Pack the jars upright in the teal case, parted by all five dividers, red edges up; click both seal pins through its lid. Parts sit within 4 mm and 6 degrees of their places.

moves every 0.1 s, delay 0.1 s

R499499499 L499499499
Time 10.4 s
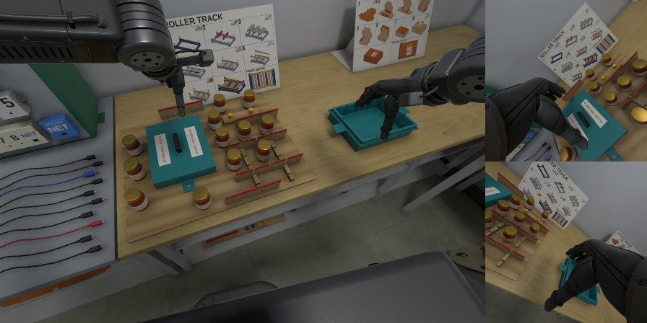C554 R573580333500600500482500598081t513490603i518589604m503590605r489590602l476588586e626527253 L470576346500600500519500402081t513510603i518411604m503410605r489410602l476412586e411516283 E488555

R504500497500498500500 L493501496
R512502494500495500500 L483505492
R523504489500491500500 L468510487
R532506485500487500500 L453514482
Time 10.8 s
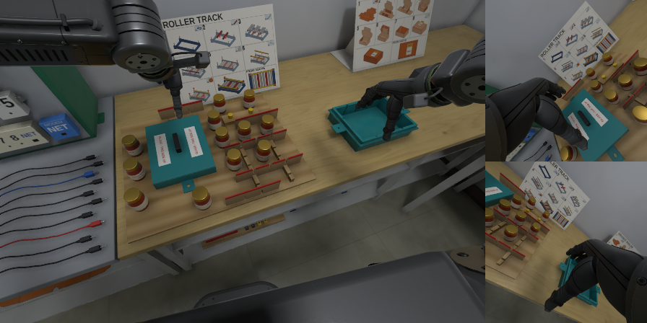C554 R575581332500600499479501598081t513490603i518589604m503590605r489590602l476588586e625526251 L468577345500600500519500402081t513510603i518411604m503410605r489410602l476412586e409516282 E488555

R538506483500485500500 L442517478e455514466
R539506484501485500500 L435520475e452517459
R534505486501487500500 L433521474e453519454
R527505489501490500500 L431522473e454523449
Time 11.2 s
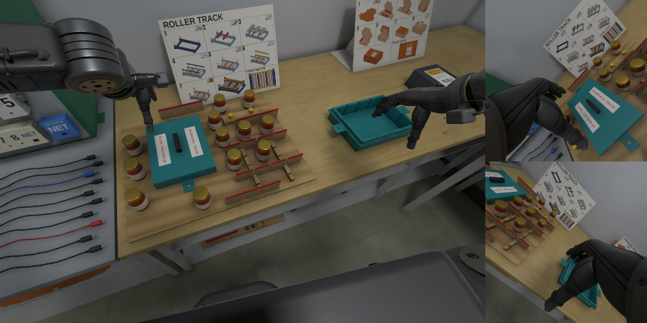C554 R586583328499600499464500593081t513490603i518589604m503590605r489590602l476588586e624521242 L451582340500600500519500402081t513510603i518411604m503410605r489410602l476412586e397520274 E488555

R517503492501493499500 L431522473e458525446
L430522473
R504500497500498499500 L430523473500500500500
L430523473e470539439
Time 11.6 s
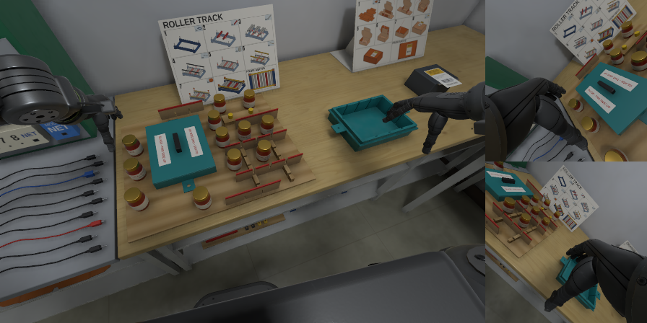C554 R591584326500600501458499591081t513490603i518589604m503590605r489590602l476588586e624522237 L430588333500600500519500402081t513510603i518411604m503410605r489410602l476412586e383527258 E488555

L430523473
L430522472
L430522473
L430522473
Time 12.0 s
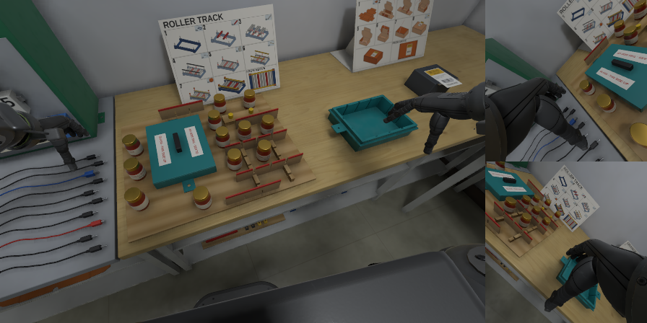C554 R592584326500600500457500590081t513490603i518589604m503590605r489590602l476588586e624522237 L408595325501600500518500402081t513510603i518411604m503410605r489410602l476412586e375539240 E488555

L434521474
L439519476
L450516480
L461512484
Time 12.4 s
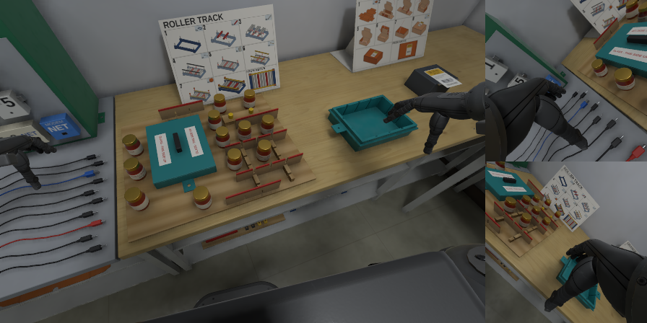C554 R592584326500600500457500590081t513490603i518589604m503590605r489590602l476588586e625522237 L389602318501600500518500402081t513510603i518411604m503410605r489410602l476412586e373548225 E488555

L475507489
L486503494
hold
hold
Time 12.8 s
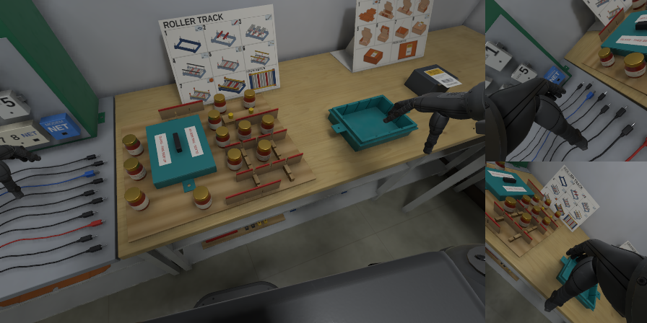C554 R592584326500600500457500590081t513490603i518589604m503590605r489590602l476588586e625523237 L380604315500600500518500402081t513510603i518411604m503410605r489410602l476412586e373551219 E488555

L500500499
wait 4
R501499498 L501499498
hold
hold
hold
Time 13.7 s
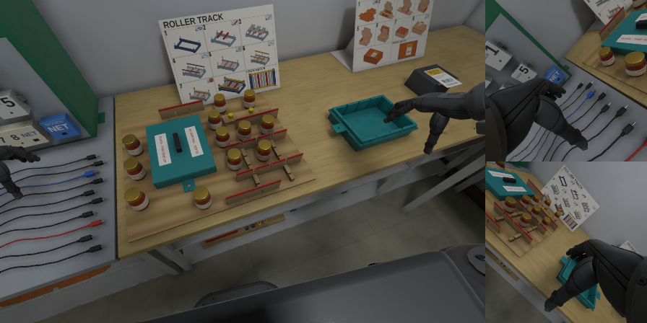C554 R592584326500600500457500590081t513490603i518589604m503590605r489590602l476588586e624522237 L380605315500600500519500402081t513510603i518411604m503410605r489410602l476412586e373551219 E488555

L500499499
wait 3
B500496500
B500489499
B499481499
B499473499
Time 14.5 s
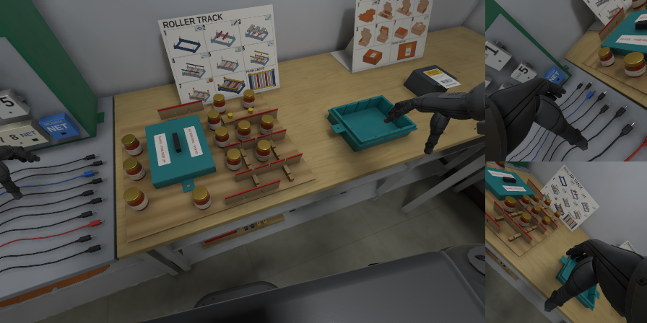C554 R592584326500600500457500590081t513490603i518589604m503590605r489590602l476588586e626522237 L381605315501600500518500402081t513510603i518411604m503410605r489410602l476412586e374551219 E488555

B499466498
B499459498
B498453497
B498447497
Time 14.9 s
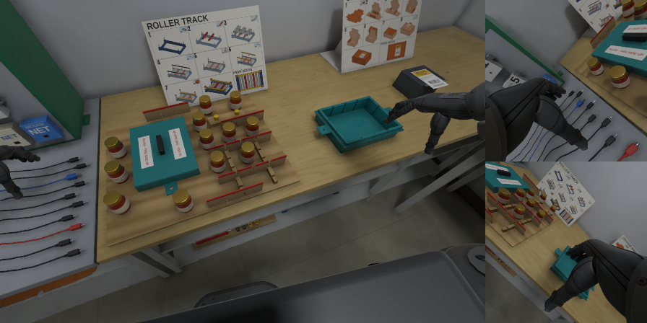C554 R592584326500600500457500590081t513490603i518589604m503590605r489590602l476588586e625522237 L380604315500600500518500402081t513510603i518411604m503410605r489410602l476412586e373551219 E488555

B498442497
B498438497
B497434497
B497431496
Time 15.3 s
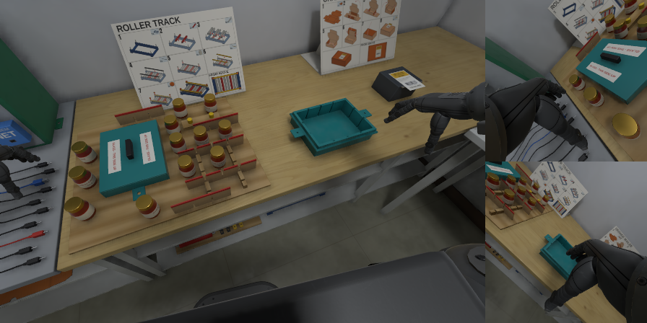C554 R592584326500600500457500590081t513490603i518589604m503590605r489590602l476588586e625522237 L380604315500600500518500402081t513510603i518411604m503410605r489410602l476412586e373551219 E488555

B497428496
B497427496
B497426496
B498426496
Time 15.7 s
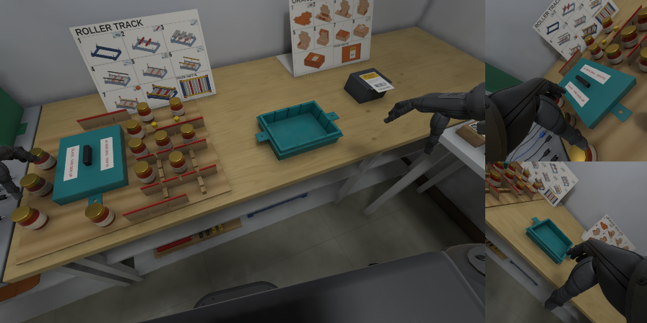C554 R592584326500600500457500590081t513490603i518589604m503590605r489590602l476588586e625522237 L380604315500600500519500402081t513510603i518411604m503410605r489410602l476412586e373551219 E488555

B498427496
B497429496
B497432496
B498435497
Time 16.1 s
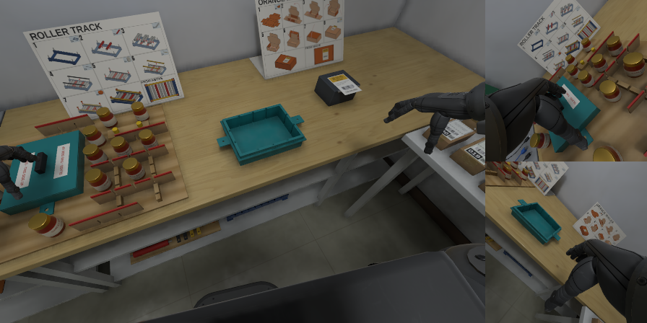C554 R592584326500600500457500590081t513490603i518589604m503590605r489590602l476588586e624522236 L380604315500600500519500402081t513510603i518411604m503410605r489410602l476412586e373551218 E488555

B498439497
B498444497
L499500499 B498450497
B498456498
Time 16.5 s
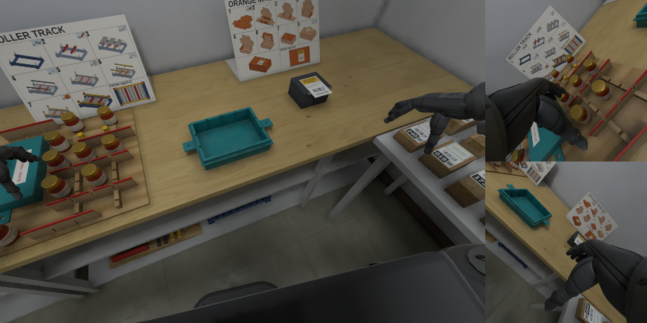C554 R592584326500600500457500590081t513490603i518589604m503590605r489590602l476588586e624522236 L380604315500600500519500402081t513510603i518411604m503410605r489410602l476412586e372551218 E488555

B498462498
B499469498
B500476499
B500484499
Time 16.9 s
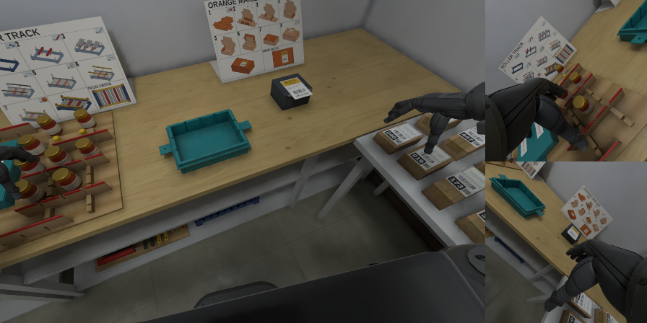C554 R591584326500600500457500590081t513490603i518589604m503590605r489590602l476588586e624522237 L380604315500600500519500402081t513510603i518411604m503410605r489410602l476412586e372551218 E488555

B500491500
hold
hold
hold
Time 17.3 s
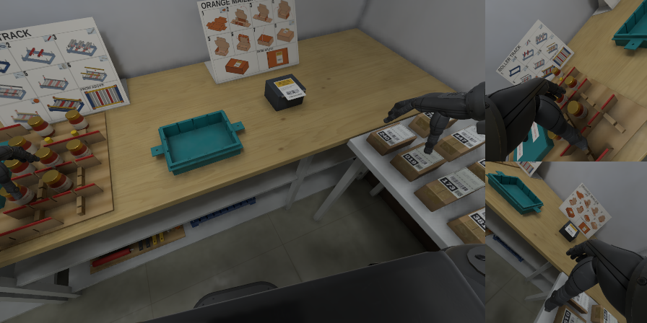C554 R591584326500600500457500590081t513490603i518589604m503590605r489590602l476588586e624522236 L380604315500600500519500402081t513510603i518411604m503410605r489410602l476412586e372551218 E488555

hold
hold
hold
hold
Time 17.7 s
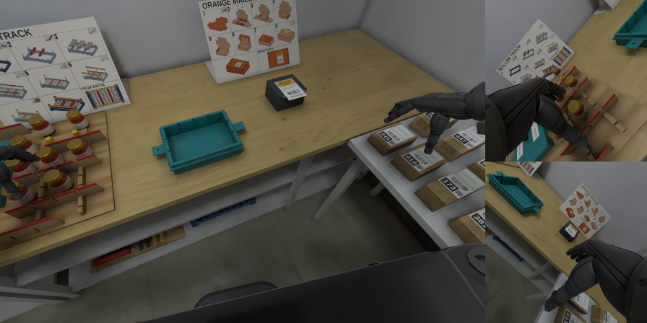C554 R592584326500600500457500590081t513490603i518589604m503590605r489590602l476588586e624522237 L380604315500600500519500402081t513510603i518411604m503410605r489410602l476412586e373551219 E488555

hold
E503500
E520499
E550497
E585495
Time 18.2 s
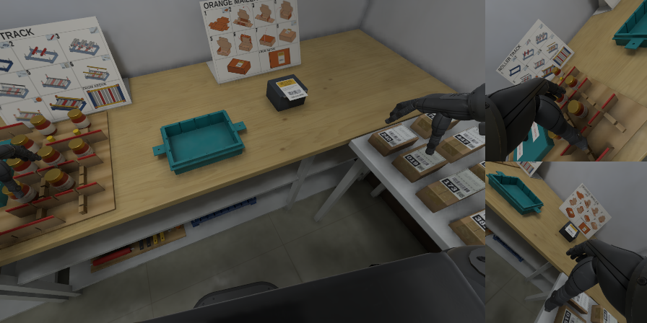C554 R593584324500600500459500591081t513490603i518589604m503590605r489590602l476588586e625522235 L382604317500600500517500401081t513510603i518411604m503410605r489410602l476412586e373551221 E489555

E614493
E630492
E629492
E611494
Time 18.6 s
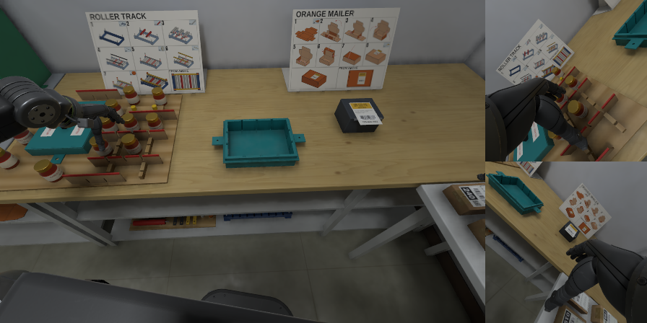C553 R622585281500600500498500600081t513490603i518589604m503590605r489590602l476588586e616523186 L425605357500600500477500403081t513510603i518411604m503410605r489410602l476412586e379551272 E512553

E579496
hold
hold
hold
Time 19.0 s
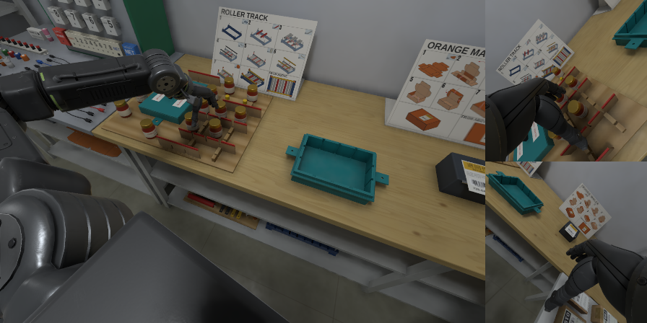C551 R632585231500600500536500593081t513490603i518589604m503590605r489590602l476588586e590523146 L479605377500600500441500419081t513510603i518411604m503410605r489410602l476412586e404552316 E535552

hold
hold
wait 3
Li501500500r500507501l500501501
Lm501500500r500532497l501517506
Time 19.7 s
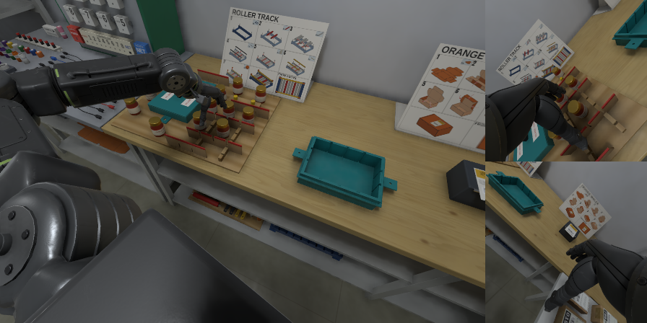C551 R632585228500600500538500592081t513490603i518589604m503590605r489590602l476588586e588523144 L482605377500600500440500420081t513510603i518411604m503410605r489410602l476412586e406552318 E536552

Li502500500m502500500r501553476l505544499
Lr502548460l506553476
Lr502525458l504537460
Lr501505474
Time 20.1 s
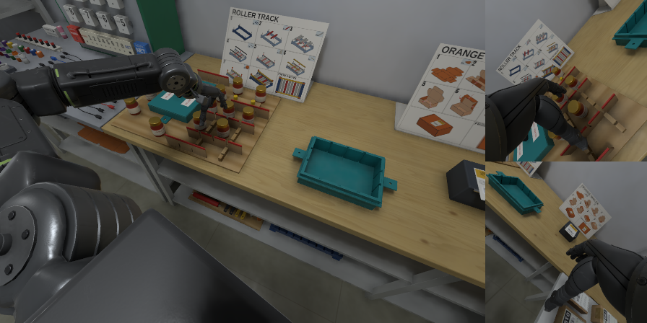C551 R632585228500600500538500592081t513490603i518589604m503590605r489590602l476588586e588523144 L482605377500600500440500420081t513510603i520411604m505410605r491465574l482463577e406552318 E536552

Lr500500492l500500484
Lr500500496l501499495
L501500501t500495501i500508501m500506500r500500498
L503502506501498500500t500489501i500514501m500511500
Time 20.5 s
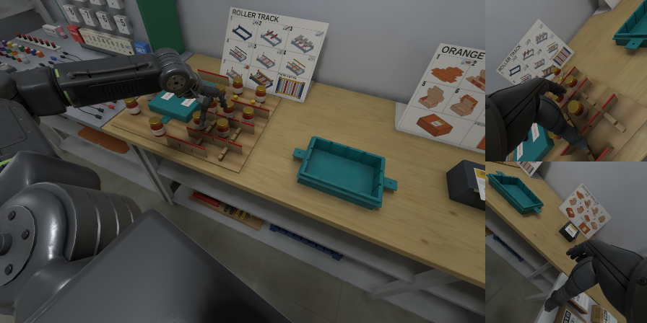C551 R632585228500600500538500592081t513490603i518589604m503590605r489590602l476588586e588523144 L482605377500600500440500420081t513511603i520411604m505411605r491466557l482467551e406552318 E536552

L506504510501497499500t500489501i500514501m500512500l500500499
L507505513501497499500t500487500i500511500m500512500
L509505516501496499500t500488500i500511500m500512500
L511507519502495499500t500488500i500511500m500512500
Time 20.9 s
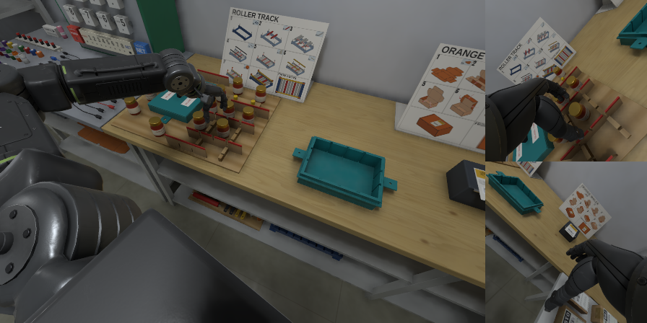C551 R632585228500600500538500592081t513490603i518589604m503590605r489590602l476588586e588523144 L484607380501600500442501419058t513497605i520428606m505425605r492466556l482467550e408551320 E536552

L513508523502494499500t500497500i500500499m500502500
L515509525502494499500t501483498i500506499m500507499r500500499l500500499
L515511526502494499500t500499500i500503500m500502500r500501500l500501500
L516512527503494499500t500496500m500505500r500500501
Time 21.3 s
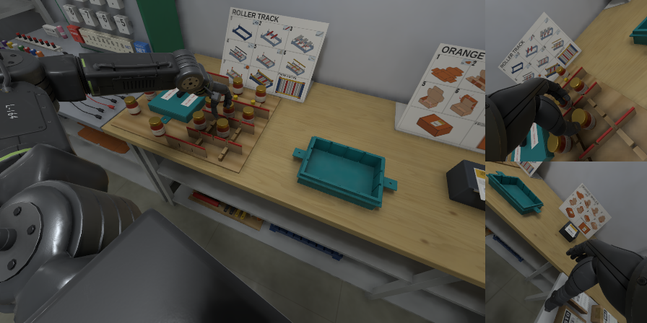C551 R632585228500600500538500592081t513490603i518589604m503590605r489590602l476588586e588523144 L488609388501600502447502416037t513484604i520435605m505433605r492466555l482467550e413548325 E536552

L516514527503493498500t500488498i499507500m500507499r500500499l501500500
L516514527503493498500t503468489i499515496m500516495r500500498l501499498
L514516524502494499500t500502500i500499500m500501500r500499500l500499500
L511518519502495499500t499512502r500500501l500500501
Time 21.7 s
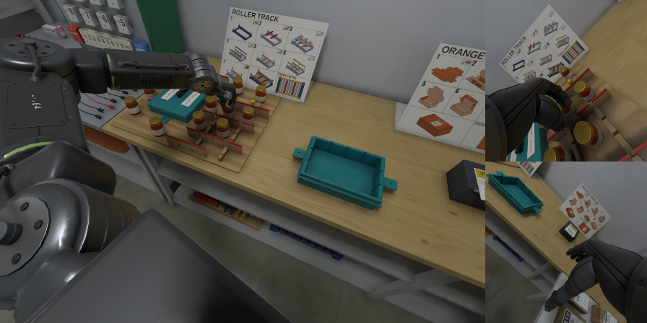C551 R632585228500600500538500592081t513490603i518589604m503590605r489590602l476588586e588523143 L493614396503600504453505412007t514466600i519447604m505445603r492467554l483467549e422547331 E536552

L507521513
L505522510502497499500m500496501
L503521507
L502517504
